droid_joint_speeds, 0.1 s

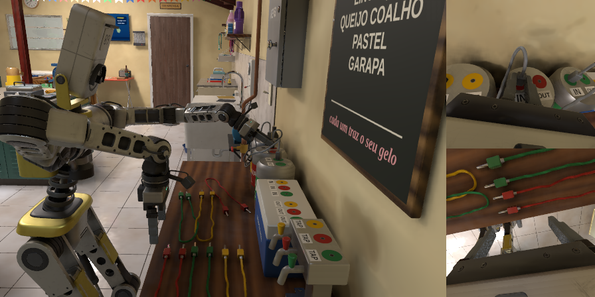R joints -30 121 24 126 108 -67 46, 342 -291 103, 0 0 -100, 0 -100 0, 110. L joints 82 40 -74 79 56 -45 30, 698 190 202, 83 -24 -50, -28 -96 1, 17. Torso joints 410. Base. Camera 490 -1087 553, 2 96 -28, 100 -1 2

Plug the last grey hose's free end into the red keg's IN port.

[0.04, -0.03, -0.02, 0.04, -0.02, -0.01, 0.02, 0.00, 0.04, 0.10, 0.09, 0.22, -0.21, 0.02, 0.16, 1.00, 0.002, 0.000, 0.000, 0.00]
